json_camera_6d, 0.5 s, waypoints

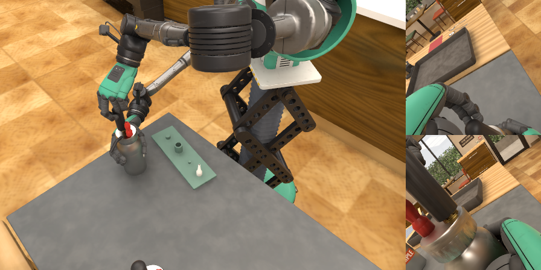R -210 59 891, 44 81 -38, -89 34 -32, 48, tips 16 13 123, 21 76 125, 5 78 125, -12 82 121, -25 86 108. L -228 -65 799, -1 67 74, 55 -62 56, 18, tips 16 -32 124, 25 -64 125, 7 -64 124, -9 -40 59, -21 -40 53. Base. Camera 794, 1 -67 -74
{"right": {"position": [-0.210, 0.059, 0.891], "rotation": [0.134, -0.476, -0.869, -0.886, 0.335, -0.320], "gripper": 0.048, "thumb": [0.016, 0.013, 0.123], "index": [0.021, 0.076, 0.125], "middle": [0.005, 0.078, 0.125], "ring": [-0.012, 0.082, 0.121], "little": [-0.025, 0.086, 0.108]}, "left": {"position": [-0.228, -0.065, 0.799], "rotation": [-0.834, -0.416, 0.363, 0.552, -0.618, 0.560], "gripper": 0.018, "thumb": [0.016, -0.032, 0.124], "index": [0.025, -0.064, 0.125], "middle": [0.007, -0.064, 0.124], "ring": [-0.009, -0.040, 0.059], "little": [-0.021, -0.040, 0.053]}, "base": [0.000, 0.000, 0.000]}

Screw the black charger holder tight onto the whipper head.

{"right": {"position": [-0.209, 0.060, 0.892], "rotation": [0.131, -0.472, -0.872, -0.887, 0.338, -0.315], "gripper": 0.034, "thumb": [0.018, 0.054, 0.113], "index": [0.020, 0.054, 0.120], "middle": [0.005, 0.064, 0.121], "ring": [-0.012, 0.075, 0.120], "little": [-0.024, 0.084, 0.108]}, "left": {"position": [-0.229, -0.064, 0.798], "rotation": [0.090, -0.740, 0.667, 0.996, 0.074, -0.053], "gripper": 0.003, "thumb": [0.019, -0.060, 0.111], "index": [0.021, -0.047, 0.119], "middle": [0.006, -0.050, 0.118], "ring": [-0.010, -0.042, 0.056], "little": [-0.021, -0.041, 0.052]}, "base": [0.000, 0.000, 0.000]}
